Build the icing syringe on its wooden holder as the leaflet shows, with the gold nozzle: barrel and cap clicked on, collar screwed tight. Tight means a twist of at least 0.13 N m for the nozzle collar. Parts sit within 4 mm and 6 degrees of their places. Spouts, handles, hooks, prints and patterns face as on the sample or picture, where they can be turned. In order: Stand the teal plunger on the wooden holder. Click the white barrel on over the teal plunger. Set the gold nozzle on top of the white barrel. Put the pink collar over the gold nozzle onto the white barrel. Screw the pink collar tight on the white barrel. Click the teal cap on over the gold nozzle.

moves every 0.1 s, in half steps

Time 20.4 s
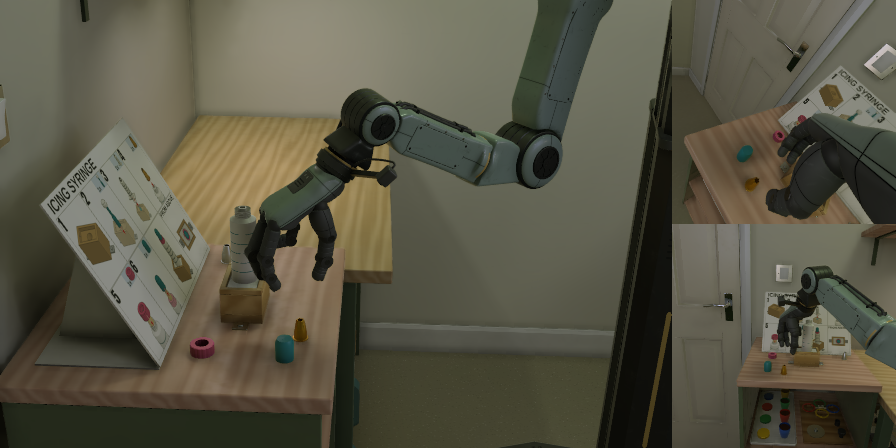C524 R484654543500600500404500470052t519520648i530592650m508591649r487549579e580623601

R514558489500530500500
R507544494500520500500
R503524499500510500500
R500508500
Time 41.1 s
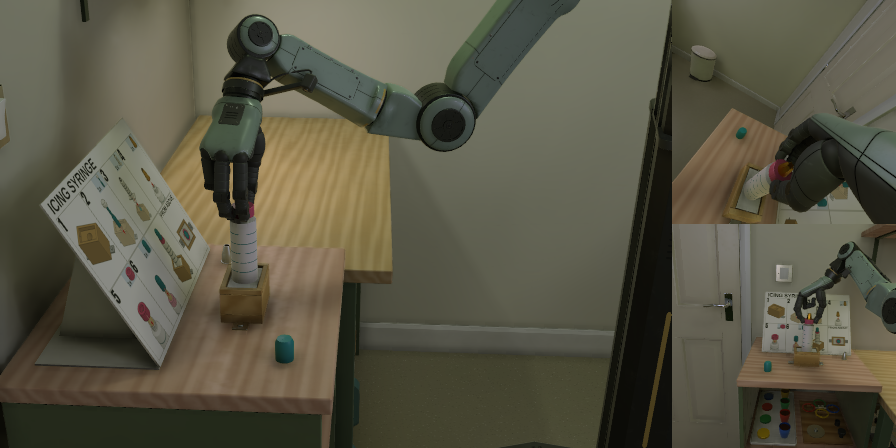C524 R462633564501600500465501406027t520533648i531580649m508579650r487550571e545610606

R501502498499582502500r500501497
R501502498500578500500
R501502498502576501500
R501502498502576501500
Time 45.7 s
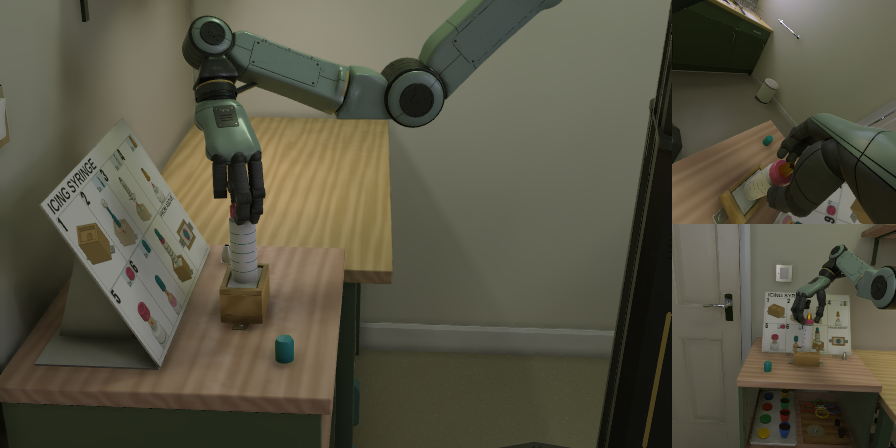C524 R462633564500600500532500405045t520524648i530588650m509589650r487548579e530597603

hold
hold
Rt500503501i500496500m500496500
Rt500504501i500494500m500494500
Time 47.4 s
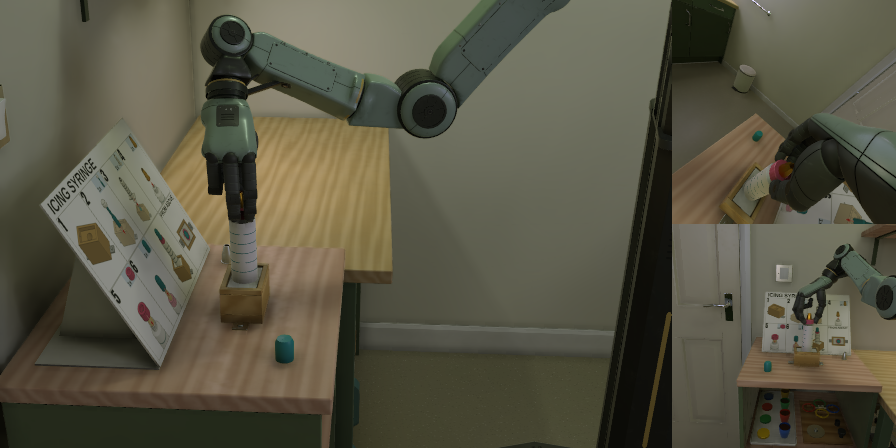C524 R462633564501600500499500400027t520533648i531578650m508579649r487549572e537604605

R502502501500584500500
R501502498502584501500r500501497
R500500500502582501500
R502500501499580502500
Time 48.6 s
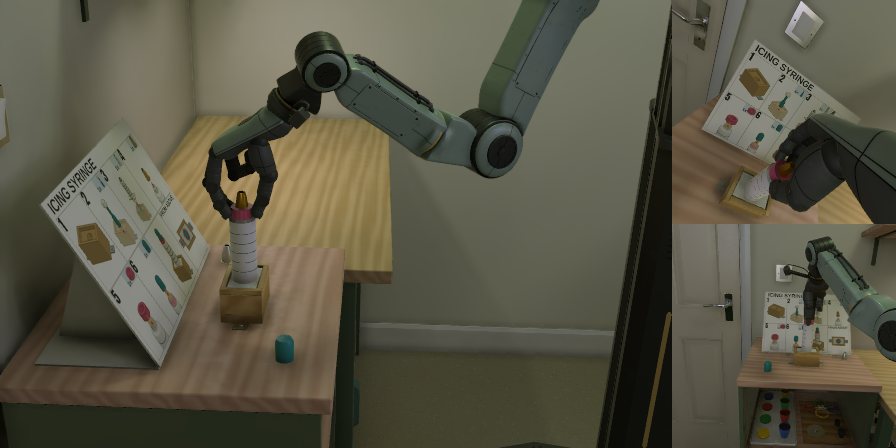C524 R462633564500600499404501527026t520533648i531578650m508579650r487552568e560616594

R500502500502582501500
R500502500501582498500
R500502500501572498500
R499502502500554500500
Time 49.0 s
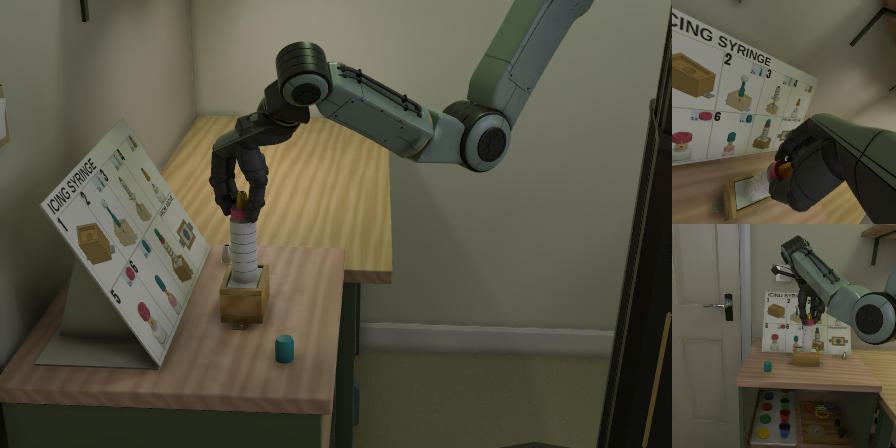C524 R462633564500600500436500577026t520533648i531578650m508579650r487552568e553610585

R499500502500530500500
hold
hold
R500500500t500518495i498490497m500492497
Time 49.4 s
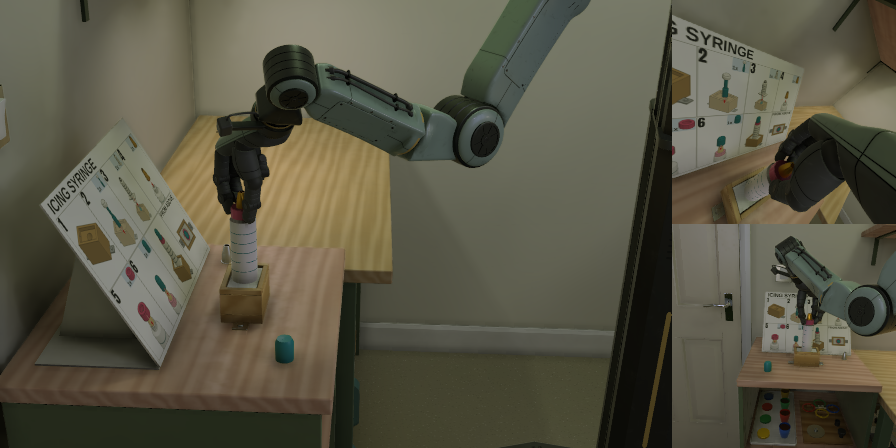C524 R462633564500600500446500584028t520532649i531579650m508579650r487552568e550607582

Rt500505499i500497499m500497499
R500498500t500499500i500501500m500501500
hold
Ri500501500m500501500
R500500500500498500500t500499500
R500500500500486500500t500497500i500503500m500503500
R500498500500468500500t499493500i500508500m500508500r500498504
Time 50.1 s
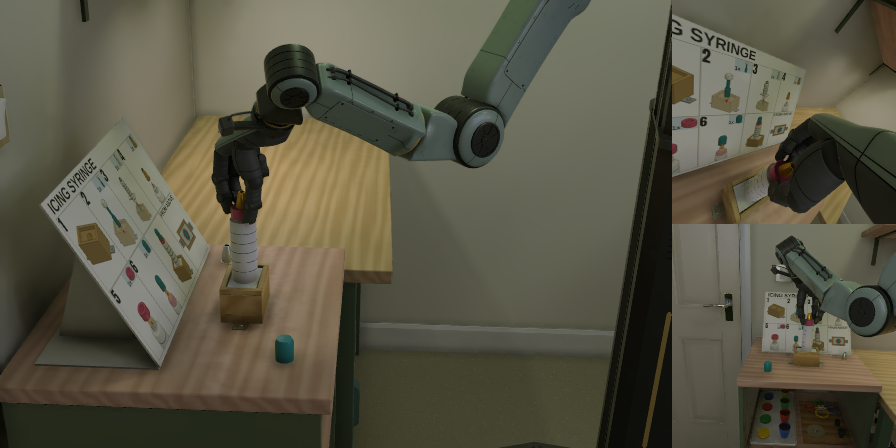C524 R462633563500600500443500582033t521529649i531581650m508582650r487552568e551608583

R502500501500444500500m500509500r500499506
R502500501500424500500m500505500r500499506
R501500503500418500500t500499500m500501500r500499506
R501500503499420502500r500498505
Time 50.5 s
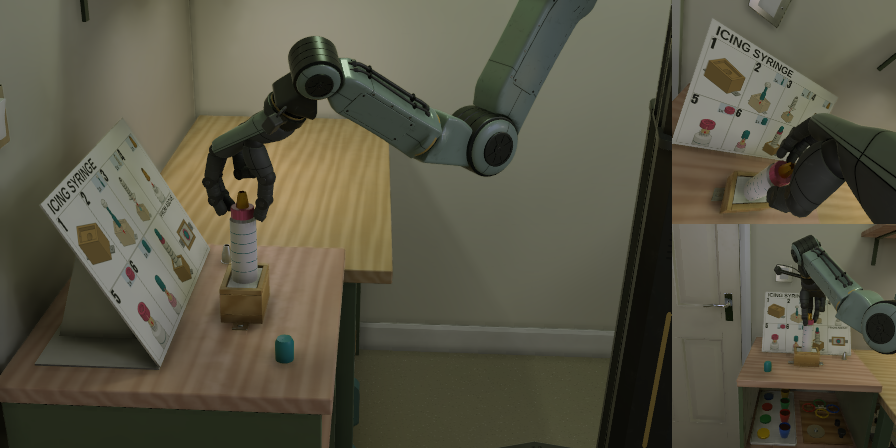C524 R462633564501600501409500543046t520524649i531588650m508589650r487550575e558614591

R500500500497420501500r500498505
R500500500498422499500
R499500502498424499500
R499500502497424501500
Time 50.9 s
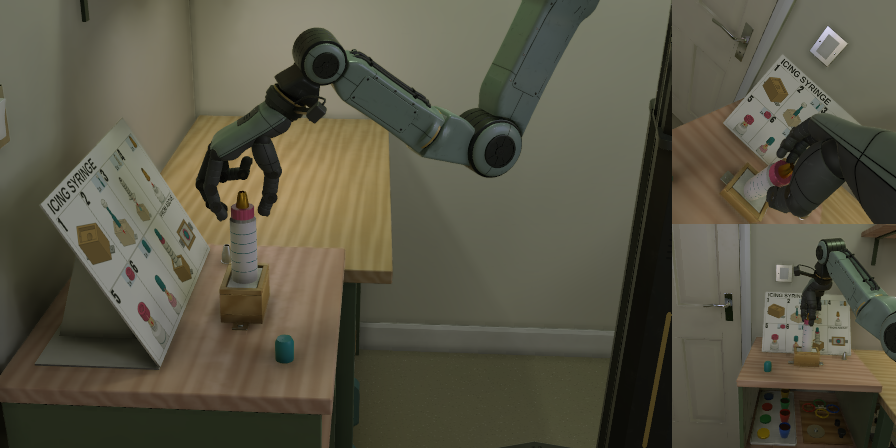C524 R462633564501600501401501484046t520524649i531588650m508589650r487548580e561617599

R499500502497426501500
R502502501498424499500
R500500500498422499500
R499500502498420499500
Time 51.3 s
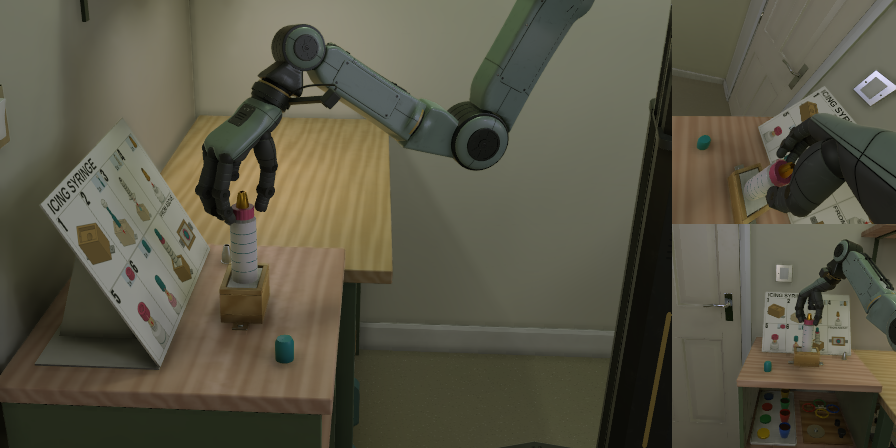C524 R462633564500600501427500432046t520524649i531588650m508589650r487548580e556615604

R499500502499420497500
R499500502499420497500
R498498499498416499500
R500498500498414499500
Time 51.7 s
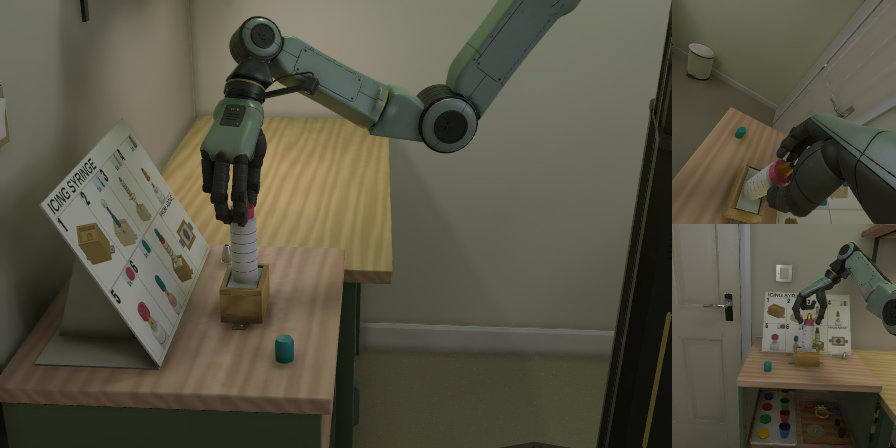C524 R462633564499600500480500402046t520524649i531588650m508589650r487548580e542608606

R500498500499420497500
R499498502501432498500
R500498500501454498500
hold
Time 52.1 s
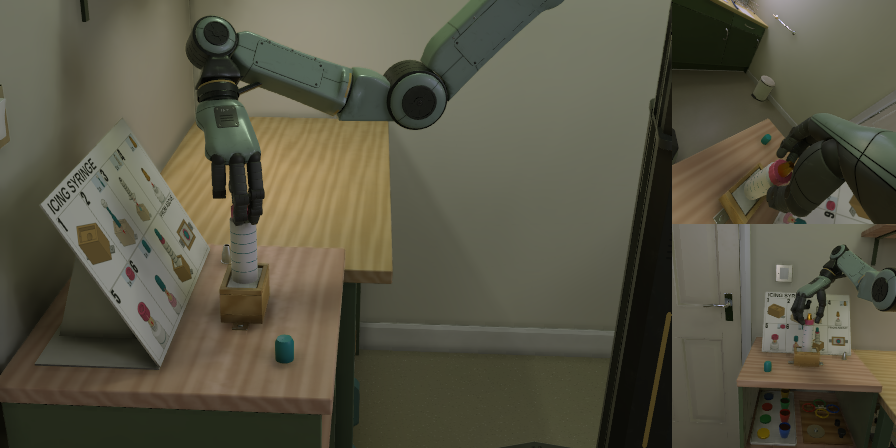C524 R462633564500600500530500405046t520524649i531588650m508589650r487548580e530598604

R502500501500496500500
hold
hold
Rt500503500i499496500m501496500
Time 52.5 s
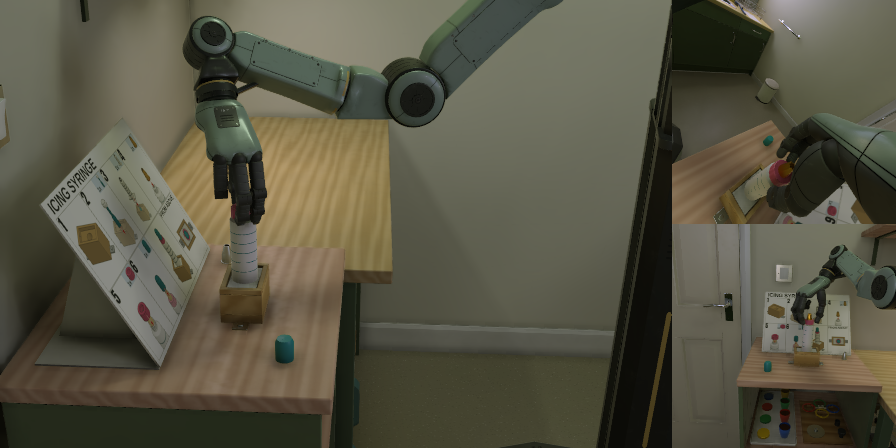C524 R462633564500600500532500405046t520524649i531588650m508589650r487548580e530597603

Rt500505500i499494500m501494500
Rm500494500
R500498500t500504500i500494500m500494500
Rt499503500i500495500m500494500
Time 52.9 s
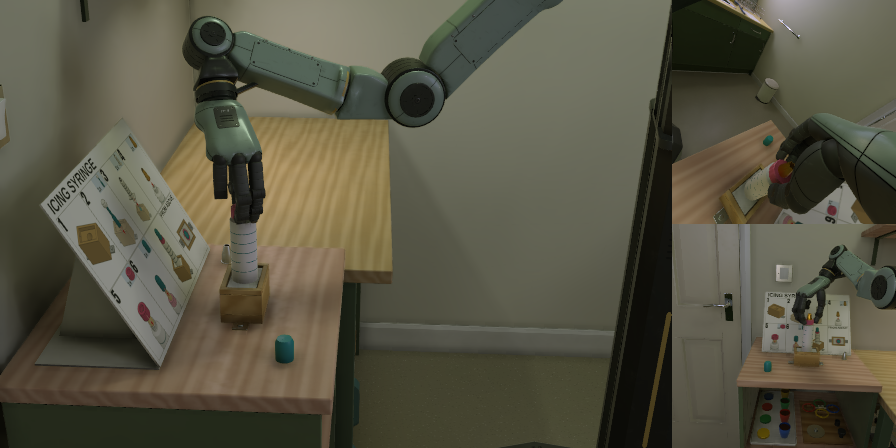C524 R462633564500600500532500405034t520529649i530582650m508582650r487548580e530597603

Rt499504500i500494500m500494500
Rt499500500i500500499m500499499
Rt501508498i500495498m500495497r500500499
Rt502518495i499491497m499491496r500500496
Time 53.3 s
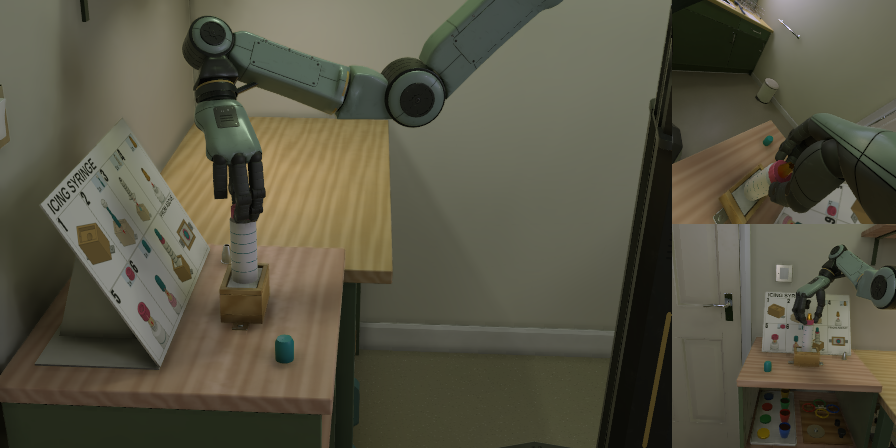C524 R462633564500600500532500405030t520531648i531579650m508580650r487548579e530597603

Rt502525493i498487497m499487495
R500500500500508500500r500500496
R500500500500522500500i498487496m500487495r500500497
R500500500500544500500r500500497
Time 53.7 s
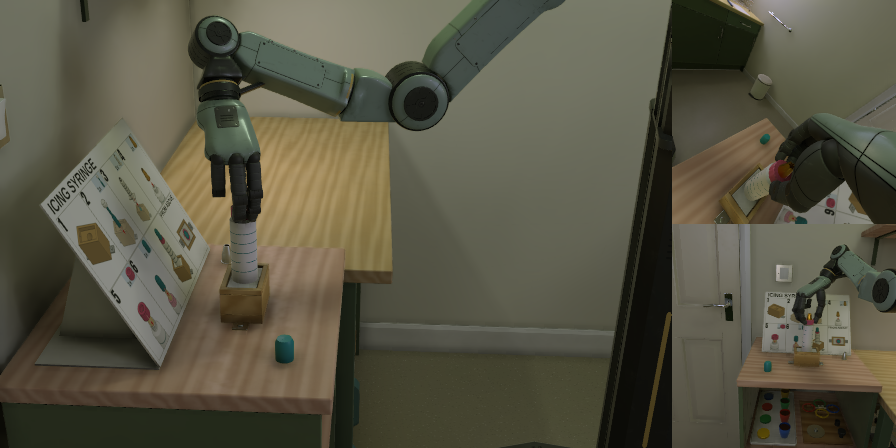C524 R462633564500600500520500402028t520532648i531578650m508579650r487548574e531599604

R500502500500568500500r500501497
R500502500500582500500
R502500501500586500500i499488497r500501497
R502502501499584502500
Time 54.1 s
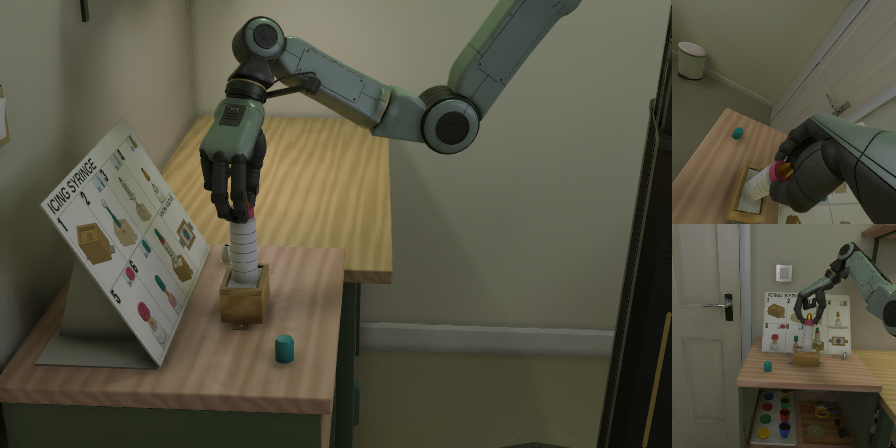C524 R462633564501600500459500409027t519532648i531578650m509579650r487549570e545610606

R500502500501582503500t503524493i498488497r500501497
R500502500502580501500
R500502500500578500500
R500502500500576500500t504524493r500502499
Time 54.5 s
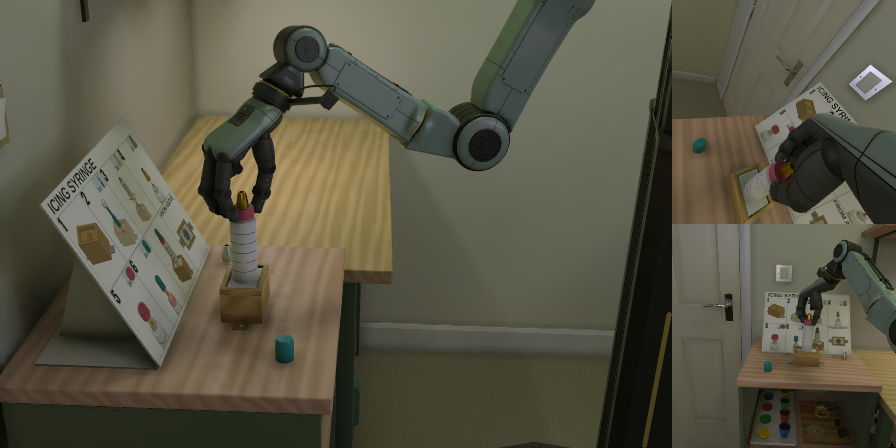C524 R462633564501600500414500449027t519532648i531578650m509579650r487550568e557616603

R500502500502574501500
R500502500502574501500
R501502498502576501500
R501502498500576500500
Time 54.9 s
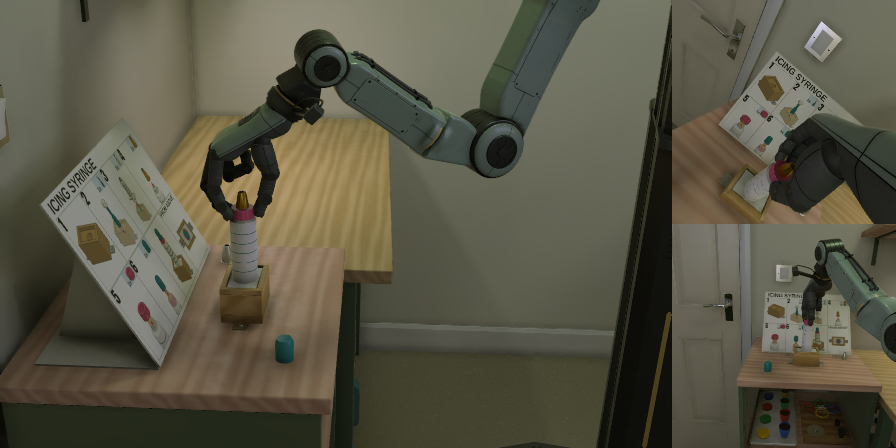C524 R462633564500600500400500504027t519532648i531578650m509579650r487552567e562617598

R500502500500576500500
R500502500503580499500
R499502497503582499500
R499502497501582498500
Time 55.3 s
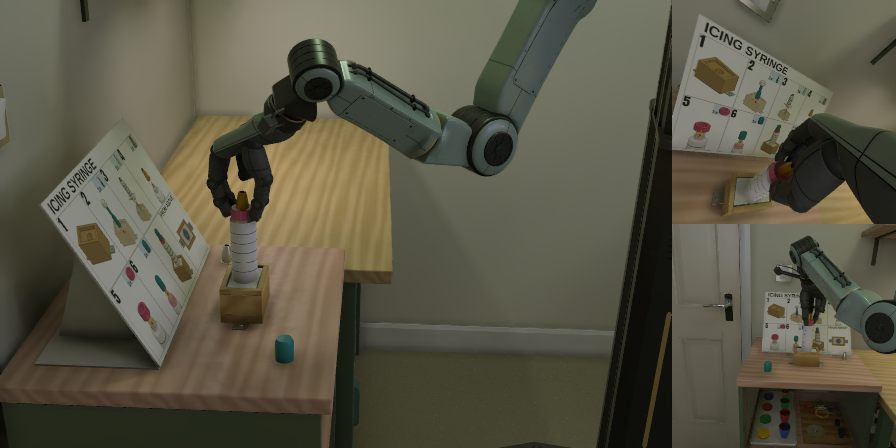C524 R462633564500600500421500562027t519532648i531578650m509579650r487552567e557614589

R500502500501572498500
R500502500503556499500
R500502500501530498500
hold
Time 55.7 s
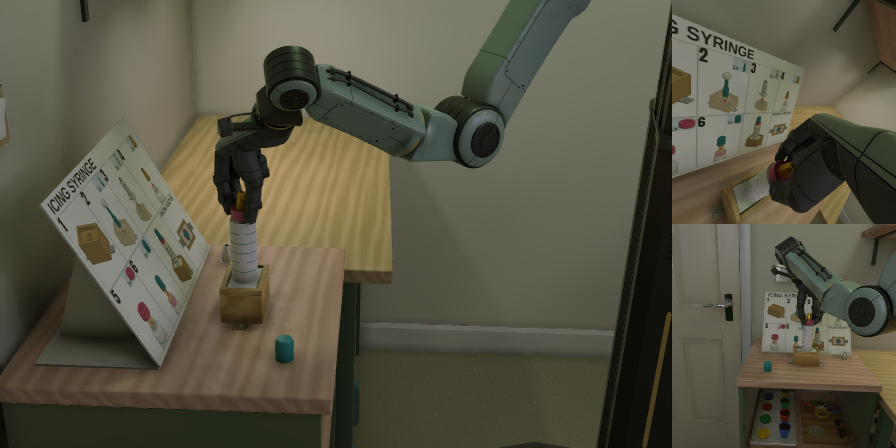C524 R462633564500600500447500584027t519532648i531578650m509579650r487552567e550608583

R500500500500500500500
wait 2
Rt503517496i499492498m499491498
Rt501505499i500498499m500497499
Rt500499500i500501500m500500499
Rm500501500
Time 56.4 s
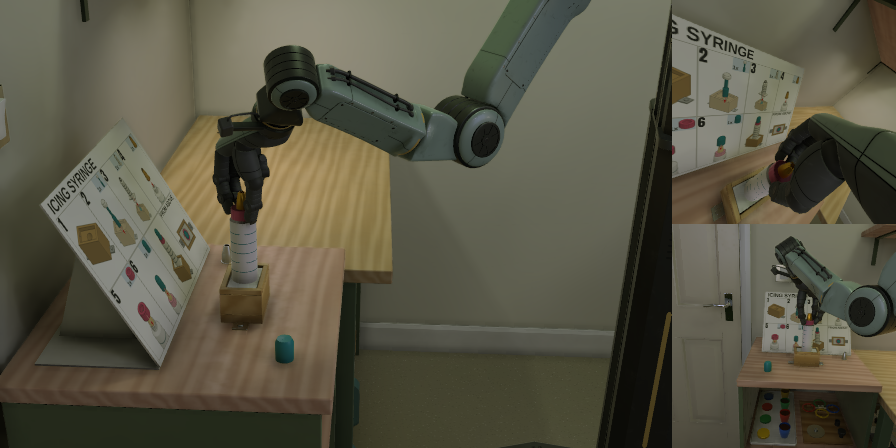C524 R462633564500600500446500584031t519530648i531580650m508581650r487552567e550608583

Ri500501500
R500500500500498500500t500499500m500501500
R500498500500486500500t500497500i500503500m500503500
R500500500500468500500t500493500i499509500m500508499r500498504
R500500500500444500500r500499506
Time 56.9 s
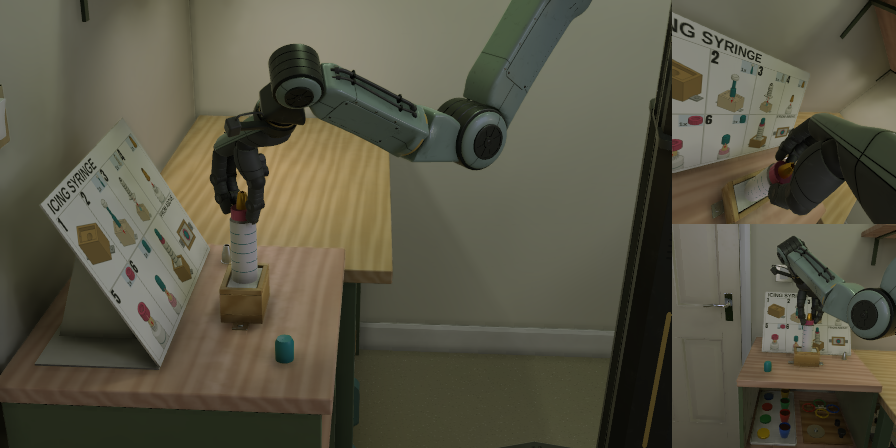C524 R462633563500600500436500577038t519527648i531584650m508585650r487551568e552609584

R502500501500424500500t500497500i500505500m500504500r500499506
R502500501500418500500i500501500r500499506
R501500503498420499500r500498505
R499500502498420499500r500498505
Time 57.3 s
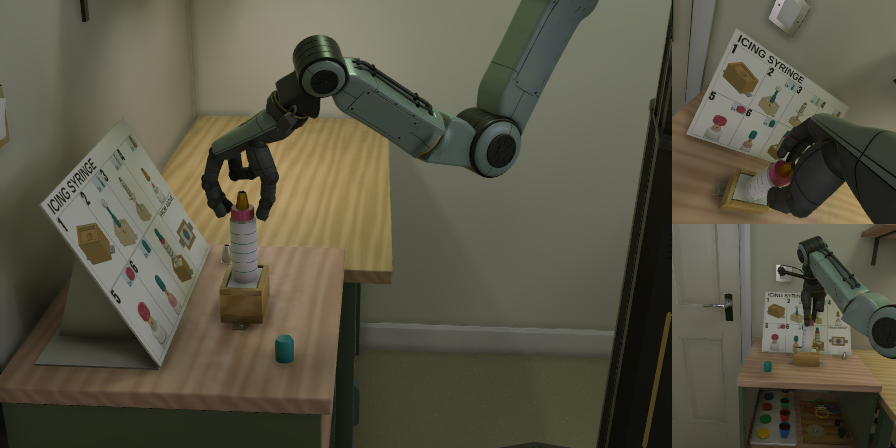C524 R462633564501600501404501528046t519523648i531589650m508589650r487549577e560616593

R500500500497422501500r500499503
R502500501497424501500
R501500503497424501500
R499500502498424499500
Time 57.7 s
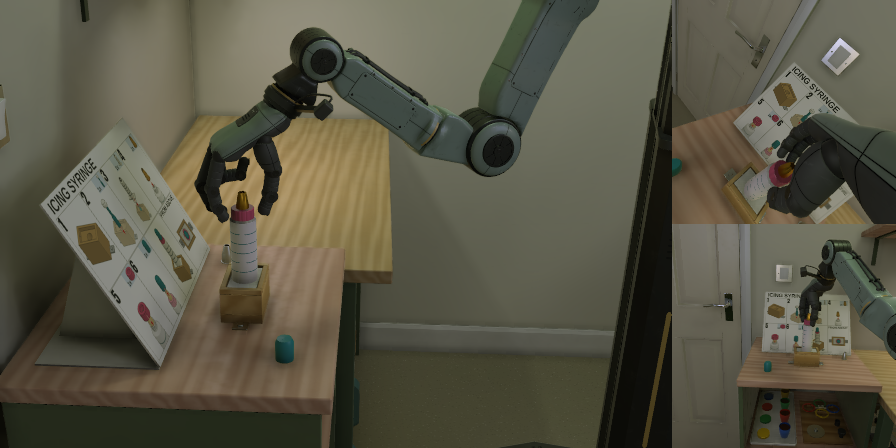C524 R462633564500600501405500469046t519523648i531589650m508589650r487548580e561618601

R499500502498424499500
R497500501498422499500
R499500502498422499500
R500498500498420499500
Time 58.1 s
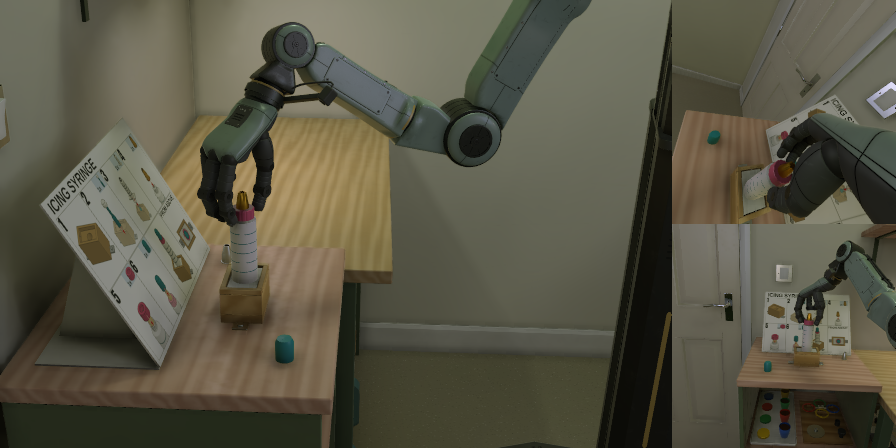C524 R462633564500600501438500421046t519523648i531589650m508589650r487548580e553614605

R500498500498418499500
R499500502499424497500
R499500502499436497500
R500498500498460499500
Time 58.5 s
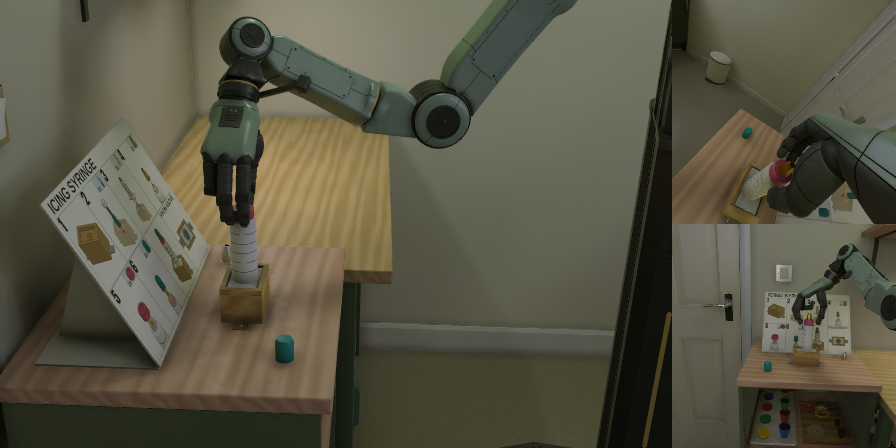C524 R462634564500600500490500400046t519523648i531589650m508589650r487548580e540606606

R500498500500484500500
hold
hold
Ri500499500m500499500
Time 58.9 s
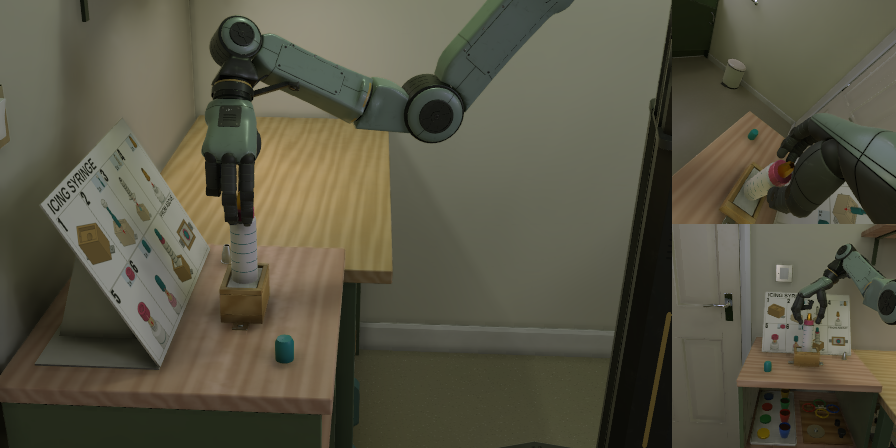C524 R462633564500600500497500400046t519523648i531589650m508589650r487548580e538605605

Rt500504500i500496500m500496500
Ri500495500m500495500
Rt500504500i500495500m500495500
Rt500504500i500495500m500495500
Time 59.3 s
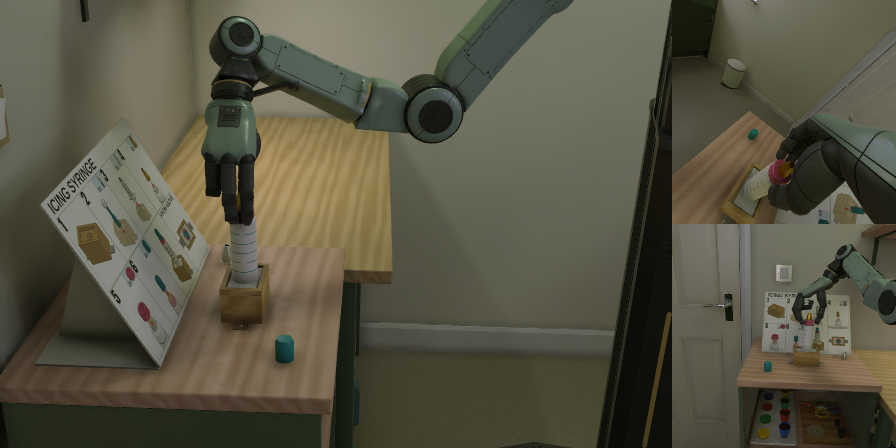C524 R462633564500600500497500400037t519527648i531584650m508584650r487548580e538605605

Ri500495500m500495500
Rt500503500i500495500m500495500
Rt500504500i500499500m500500499
Rt500501500i500499500m500499500
Rt501510498i499494498m500494498r500500498
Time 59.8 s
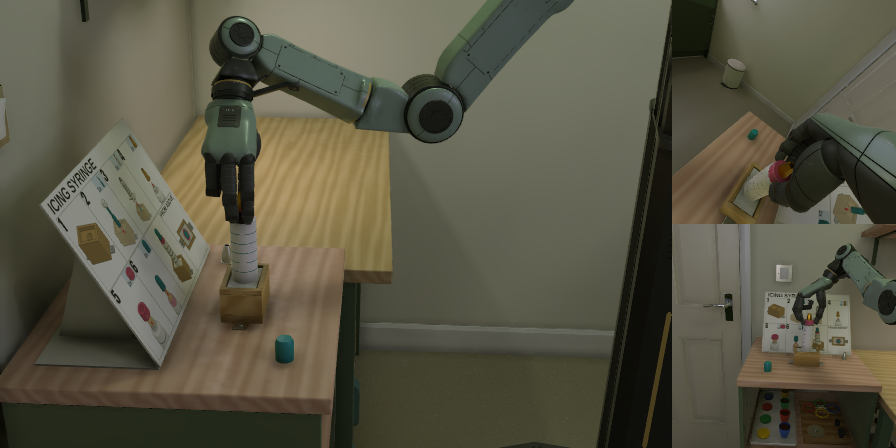C524 R462633564500600500497500400031t519530649i531580650m508581650r487548580e538605605

Rt502519495i499489497m499489497r500500496
Rt502520495i499488497m499489496
Rt502520494i499488497m499489496r500500496
R500500500500512500500t501517496i498490498m500491497r500500497
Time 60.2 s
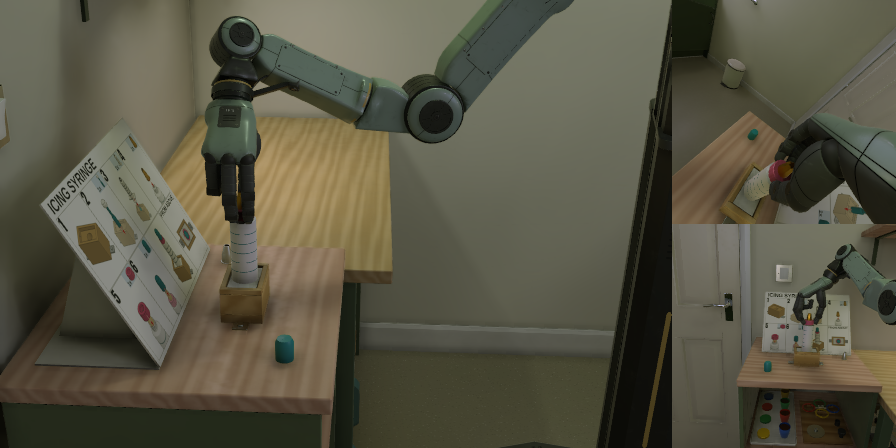C524 R462633564500600500496500400027t520532648i531578650m508578650r487548574e538605605

R500500500500526500500r500500497
R500500500500548500500i498490497r500501497
R500502500500570500500r500501497
R502502501500580500500t502518495r500501497
